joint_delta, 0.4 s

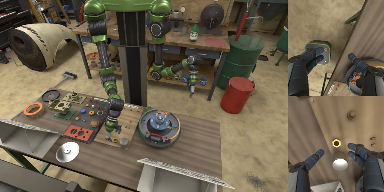R joints -20 24 83 -28 -79 -135, 640 -68 72, 0 0 -100, -89 45 0, 59, tips 0 -39 146, 12 37 147, -12 37 147. L joints 57 -5 139 35 -106 142, 306 454 168, 1 -1 -100, 100 0 1, 61, tips 0 40 145, 12 -39 147, -12 -39 147. Torso joints 626. Base. Camera 1254 166 998, -73 -4 -68, -4 100 -1

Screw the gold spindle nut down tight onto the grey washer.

R501492469496535519485t500508500i500492500m500491500 L500500500500500500501t500500500i500500500m500499500 B500500500
